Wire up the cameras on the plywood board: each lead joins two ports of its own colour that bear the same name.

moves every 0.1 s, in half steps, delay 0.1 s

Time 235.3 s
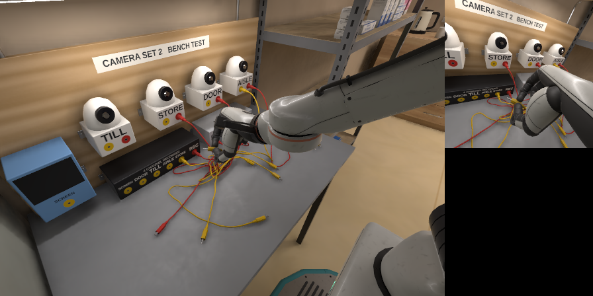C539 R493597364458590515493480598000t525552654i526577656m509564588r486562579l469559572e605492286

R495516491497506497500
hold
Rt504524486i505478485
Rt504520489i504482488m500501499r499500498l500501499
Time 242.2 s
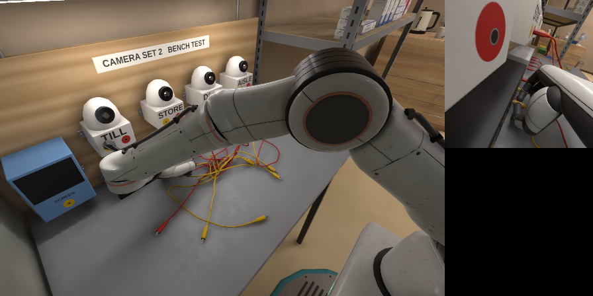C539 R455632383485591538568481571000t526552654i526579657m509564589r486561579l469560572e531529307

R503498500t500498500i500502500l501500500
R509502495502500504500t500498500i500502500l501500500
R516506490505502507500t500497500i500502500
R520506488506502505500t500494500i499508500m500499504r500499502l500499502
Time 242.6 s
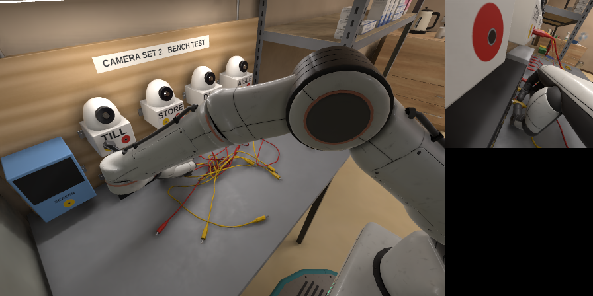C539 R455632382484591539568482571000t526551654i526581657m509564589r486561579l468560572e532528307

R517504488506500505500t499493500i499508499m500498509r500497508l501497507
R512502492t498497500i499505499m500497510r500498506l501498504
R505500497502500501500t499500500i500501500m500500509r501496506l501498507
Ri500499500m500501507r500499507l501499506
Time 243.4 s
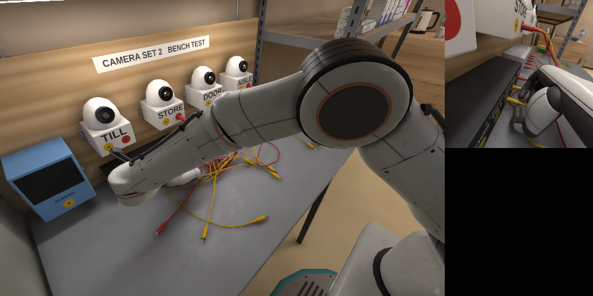C539 R458634380481588543569481570007t525546654i525588656m509561604r486557592l469555584e533526305

Ri500495500
Rt500502500i500495500
Rt499503500i500495500
Rt500503500i501495500
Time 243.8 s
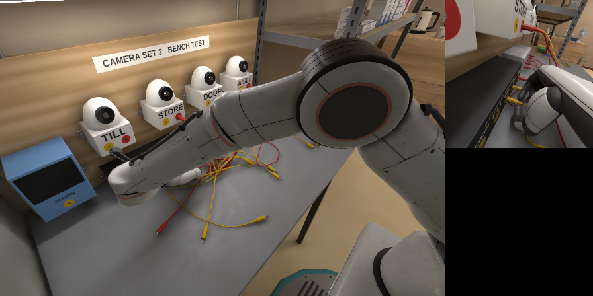C539 R458634380481588543569481570001t525550654i526582657m508561605r486557594l470555584e533526305

Rt500504500i501495500
Rt500502499i500496498
Rt501509495i501490494m500500497r500501497l501501497
Rt502516491i503484489m500500495r500500496l501501496
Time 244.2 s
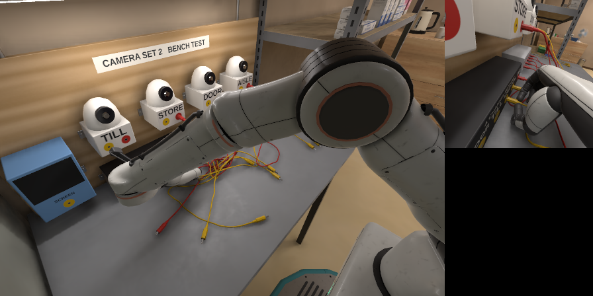C539 R458634380481588543569481570000t524552655i526579657m509561605r486557594l470555584e533526305

Rt503520490i504481488r500500496
Rt503520490i504481489m500500495r500500496l501501496
Rt503522488i504479487m500500496r500500496
Rt504524486i505477485m500500496r499501496l500501497
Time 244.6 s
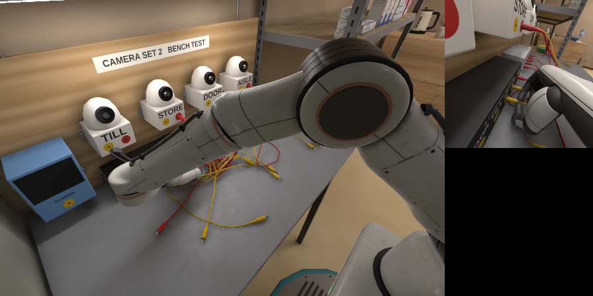C539 R459634380481588543569481570000t525555654i527577655m509562598r486557588l470557579e533526305

Rt504525486i505476485m500500496r499501496l500501497
Rm500500496r500501496l500501497
Rm500500496r500501496l500501497
R497496500500504500500m500501496l500501497
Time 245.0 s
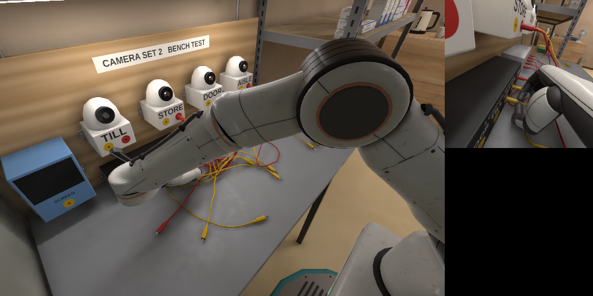C539 R459634380481588543569481570000t525555654i526576656m509562593r486558583l470558575e533526305

R493498502500508500500r499502498
R492500504502504501500m500502498
R492500506503498503500
R488496508500498500500r500502499
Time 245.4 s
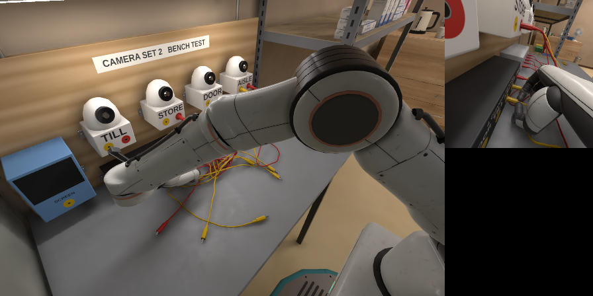C539 R458634380482588544572481567000t524555654i526577656m509563589r486559580l469559573e532528305

R485494509497500497500
R488496508498500499500
R491498508503496503500
R491500508
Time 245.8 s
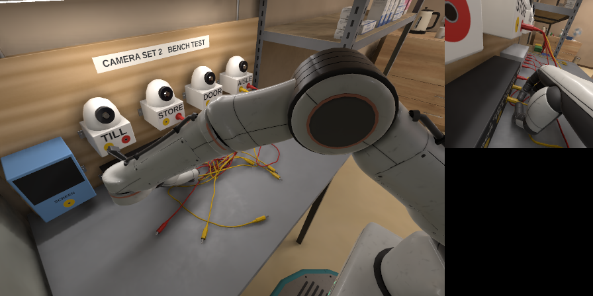C539 R458634380483588544572481566000t524555654i526577656m509564589r486561580l469559572e531529306

hold
hold
R496498505t504522488i505478487m500500501r500500501l500500501
R502498501t502510494i502491494m500500503r500497504l501499502
R502498501t501495500i500506499m500499508r500499507l501498506
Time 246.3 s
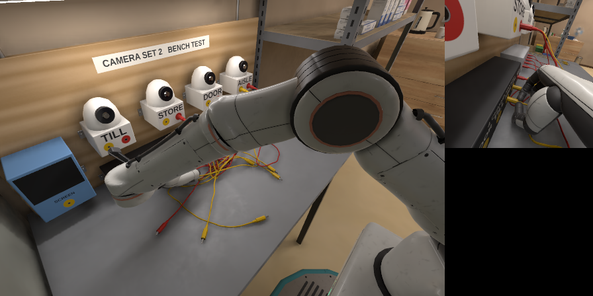C539 R458634380481587545572481567000t524555654i526577656m509564589r486561580l469559573e532528305

R501494498498498499500t500490502i498511501m500498509r500498508l501498506
R512484489497496497500t500489502i498512501r500499505
R525472476494494495500i499507501m500500503r500500503l500499502
R535464467485490490500t500498500i500501500m500500503r500500503l500500502
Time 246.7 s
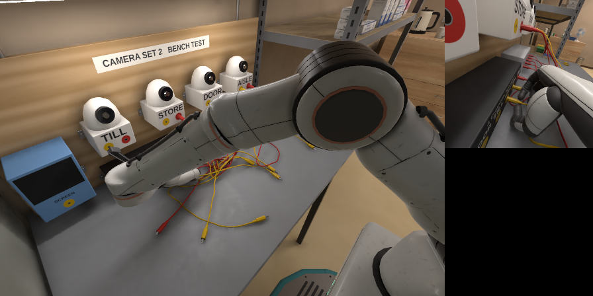C539 R458633380481588544571481568004t525548655i525585656m509562598r486558588l469557579e533526305

R542464462476488485500m500500503l500500502
R544468461471486482500m500500503r500500503l500500502
R545474464468484482500t500501500m500500503r500499502l500500502
R547476468467484483500m500500503r500499502l501500502
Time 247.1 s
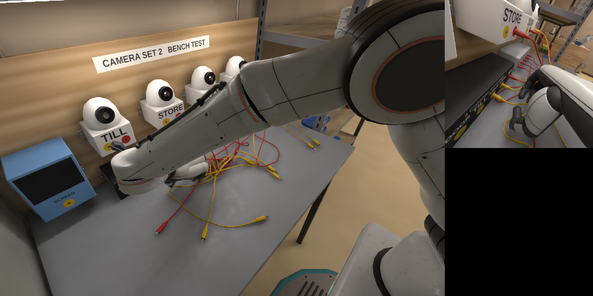C539 R467626370487595528562486577010t524544655i525589656m509562602r486558592l469557582e543515303

R546478473469482485500m500500503
R546480473469482487500l501499501
R547482474468482489500l500499501
R546482476466480491500l500499501
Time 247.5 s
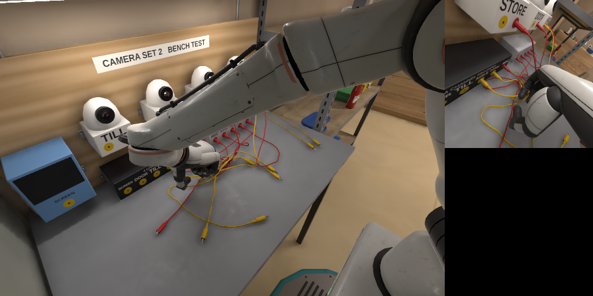C539 R475623363495600507551497586009t524545655i525589656m509562605r486557594l470556584e553507302

R546484478468480492500
R549486481468480495500
R550486484467478496500
R550486486467478499500
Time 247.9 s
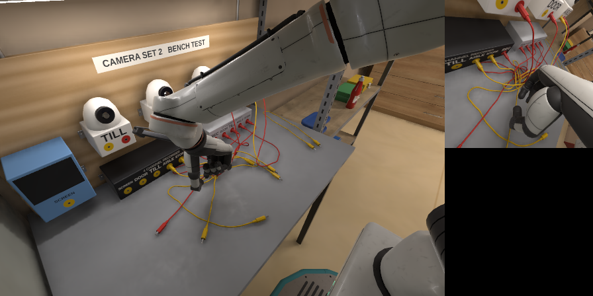C539 R487619356502598480536518591009t524545655i525589656m509562606r486557594l470555585e563502303

R551488488469478500500
R554488490471478504500
R555488493471478507500
R556490494471476510500
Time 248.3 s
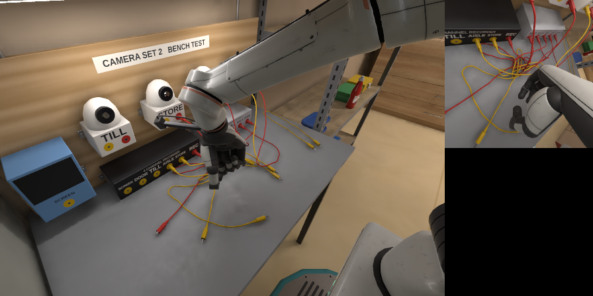C539 R498617352507591458520540589009t524545655i525589656m509562606r486557594l470555585e573498304

R557492497473476511500
R560492500475478515500
R561494504476478519500
R563494508481480523500
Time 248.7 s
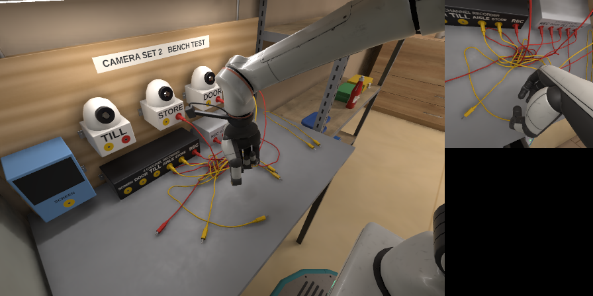C539 R510614350507581441500559581009t524545655i525589656m509562606r486557594l470555585e582495303

R564496511484480526500
R567498516489482530500
R568500522492484532500
R568500530498486534500
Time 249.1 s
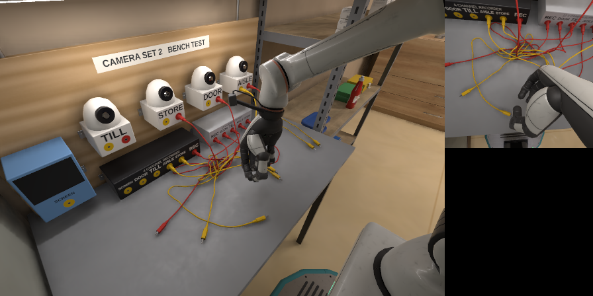C539 R523614352502574432475566571009t524545655i525589656m509562606r486557594l470555585e590494302

R566504536505488535500
R565506540513490534500
R562508541519492531500
R561508545524494527500
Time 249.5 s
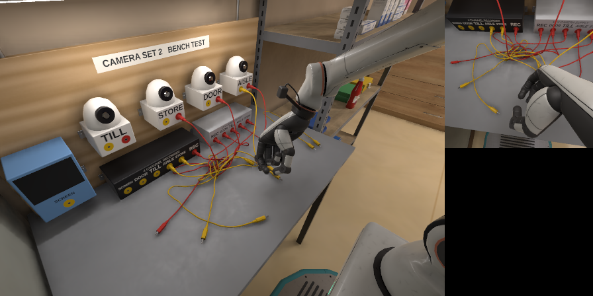C539 R536614358490574433455556569009t524545655i525589656m509562606r486557594l470555585e596493301

R556508548527494524500
R551510555530494520500
R547514562533494517500
R541520570534492512500
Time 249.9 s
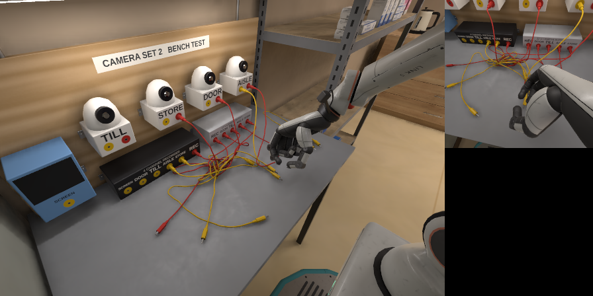C539 R549617372475583449441529575009t524545655i525589656m509562606r486557594l470555585e599493301

R533526576535490508500
R518534582532488505500
R502540579526488503500
R496528549
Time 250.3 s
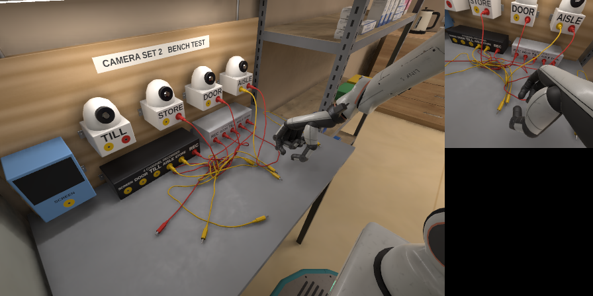C539 R556623390472591469434505575009t524545655i525589656m509562606r486557594l470555585e601495312

R497510516506498499500
hold
hold
hold
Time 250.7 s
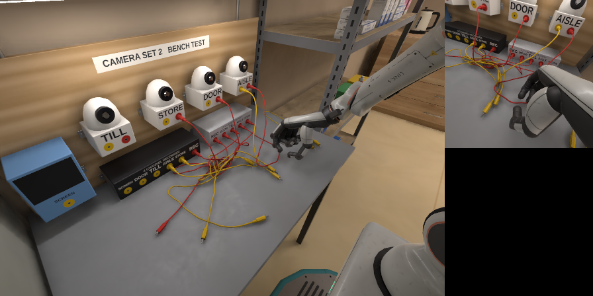C539 R556626396472592474431500573009t524545655i525589656m509562606r486557594l470555585e601497318

hold
R497500497
hold
hold
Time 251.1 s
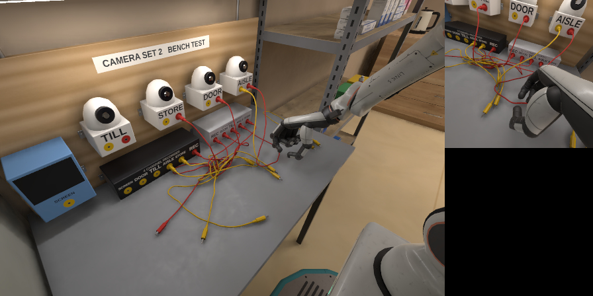C539 R556626396472593474432500573009t524545655i525589656m509562606r486557594l470555585e601497318

hold
R487508494
R472516493
R466520491
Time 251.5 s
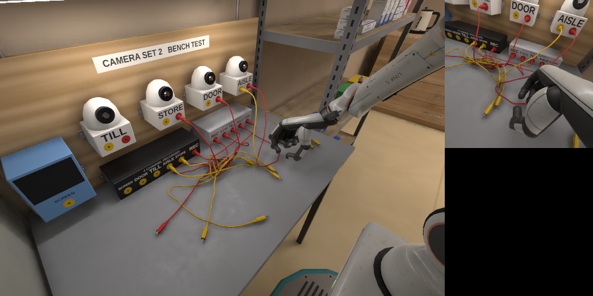C539 R553628396473593474431500573009t524545655i525589656m509562606r486557594l470555585e600497319

R471520492
R482524493
R494526498
R498524499
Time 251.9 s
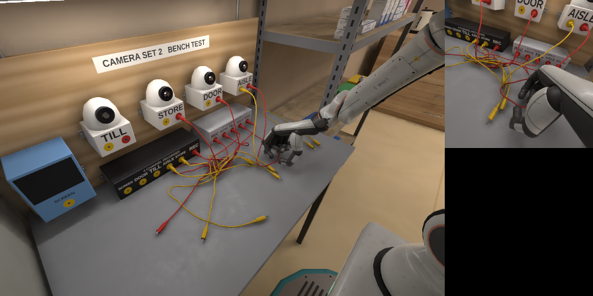C539 R548632394473593474431501573009t524545655i525589656m509562606r486557594l470555585e598498322

R501518498
R501508498
hold
hold
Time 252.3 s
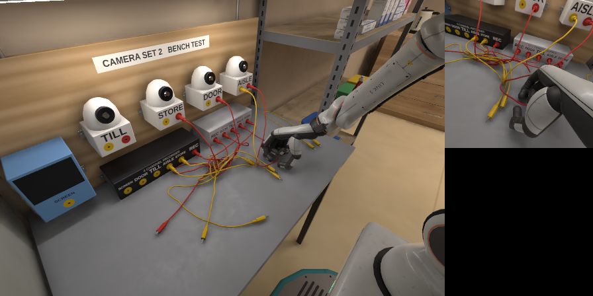C539 R548637394473593474432500573009t524545655i525589656m509562606r486557594l470555585e598500325

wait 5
Rt500505499i500495500
hold
Rt500504500i501495500
Rt500502500i501495500
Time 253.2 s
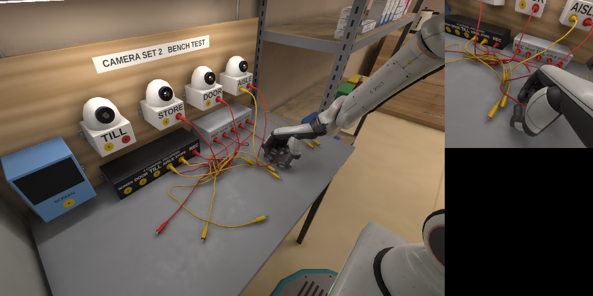C539 R548636394473593474432500573003t524549654i525585657m509562606r486557594l470555585e598500325

Rt500502500i501495500
Rt500503500i500495500
Rt500503500i500495500
Rt500504500i500495500
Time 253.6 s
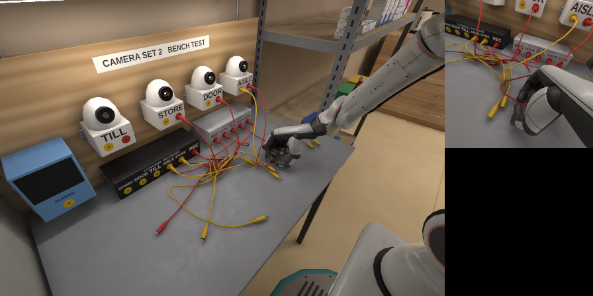C539 R548636394473593474432500573000t524551655i526579657m509562606r486557594l470555585e598500325

Rt500504500i501495500
Rt500504500i501495499
Rt500505499i501494498
Rt500501499i500498499
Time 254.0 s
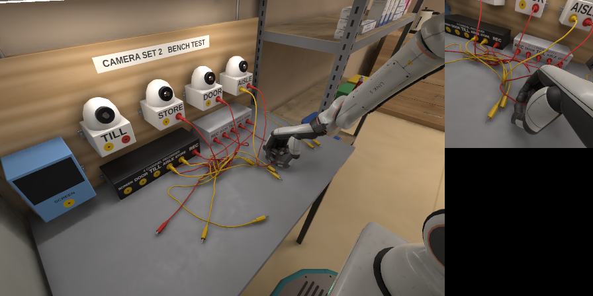C539 R548636394473593474432500573000t524555656i527575658m509562606r486557594l470555585e598500325

Rt501505497i501495497m500500498r500500498l501500499
Rt501508496i502491495m500499495r500500496l501501496
Rt501510495i502490494r500500496
Rm500500495r500500496l501501496
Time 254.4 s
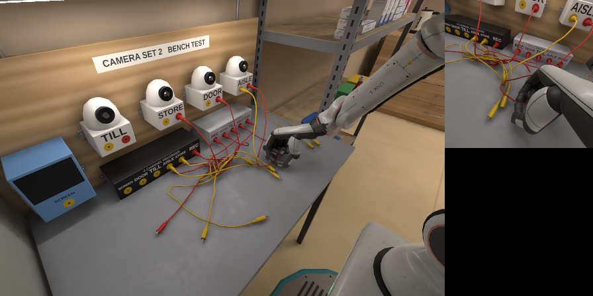C539 R548636394473593474432500573000t525556655i527574657m509561602r486557591l470556582e598500325

Rm500500495r500500496l501501497
Rm500500496r500500496l501501497
Rm500500496r500501496l500501497
Rm500500496r499501496l500500497
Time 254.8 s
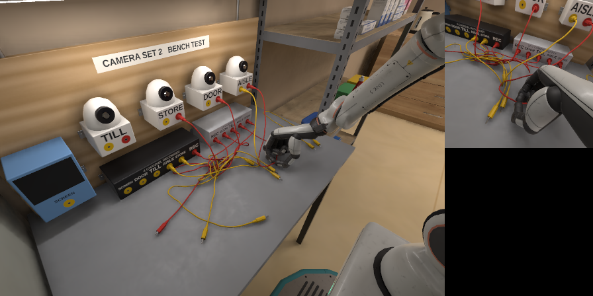C539 R548636394473593474432500573000t525556654i527573656m509561596r486557586l470557578e598500325

Rm500500496r499501496l500501497
R502492501500502500500m500501496r499501497l500501497
R505478504500504500500r500502497
R506464508500508500500m500502498l500501498
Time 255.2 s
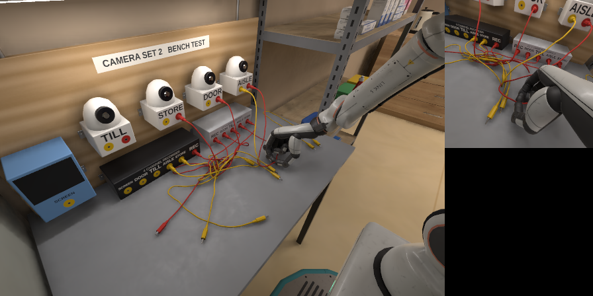C539 R548635395472593474432500574000t525556654i527573656m509562591r486558581l469559574e598500324

R510456516500512500500m500502498r500502499
R516454531501514498500r499502499
R521458551500516500500
R524470566500518500500
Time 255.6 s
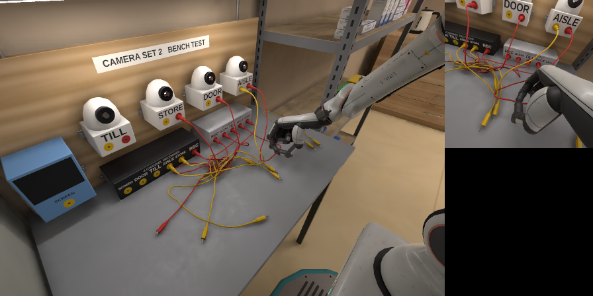C539 R551626400470593477439500580000t525556654i527573656m509564589r486561580l469559572e599497318

R526488576500520500500
R522506575500520500500
R519518575501520498500
R512528564503518500500
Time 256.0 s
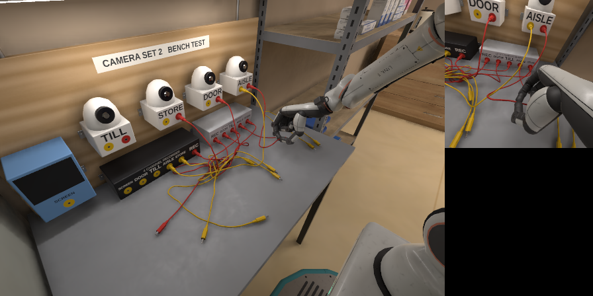C539 R556625417467592481452501588000t525556654i527573656m509564589r485561579l469560572e600499323

R505536548503516500500
R502540530503514500500
R499536514503510500500
R501524506503508500500
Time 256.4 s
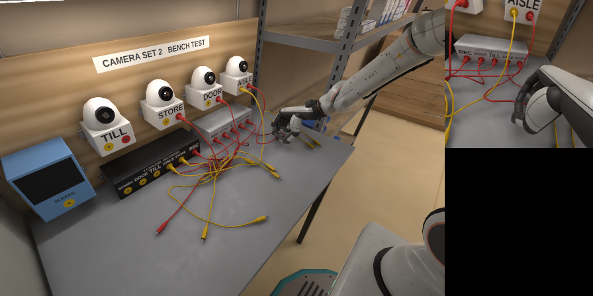C539 R557632426465592484461501592000t525556654i527573656m509564589r485561579l469560572e600504332

R500510500501504498500
hold
hold
R507490504
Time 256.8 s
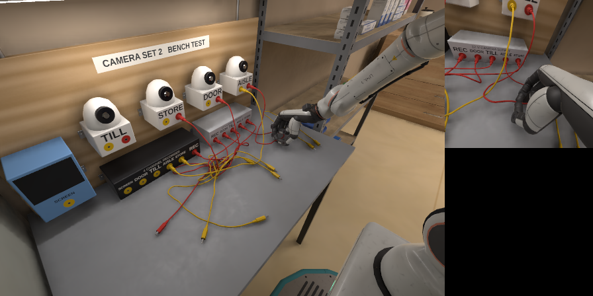C539 R557635427465593486464500593000t525556654i527573656m509564589r485561579l469560572e599505334

R516482508
R527476514
R533474519
R542480524
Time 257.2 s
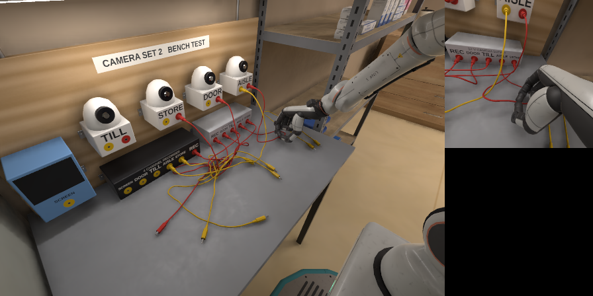C539 R561631430465593486464500593000t525556654i527573656m509564589r485561579l469560572e601504333

R551490529
R548502529
R538510523
R529516516
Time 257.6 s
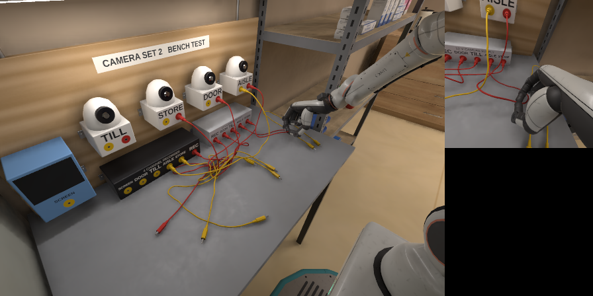C539 R572630436465593486464500593000t525556654i527573656m509564589r485561579l469560572e604506336

R520516511
R511510506
hold
hold
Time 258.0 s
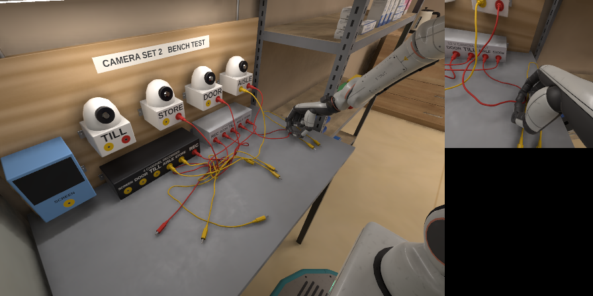C539 R575633439465593486464500593000t525556654i527573656m509564589r485561579l469560572e606509340

hold
hold
hold
R498498496
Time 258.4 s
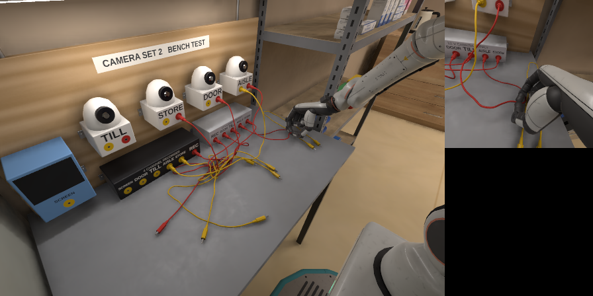C539 R575633438465593486464500593000t525556654i527573656m509564589r485561579l469560572e606509340

hold
hold
hold
hold
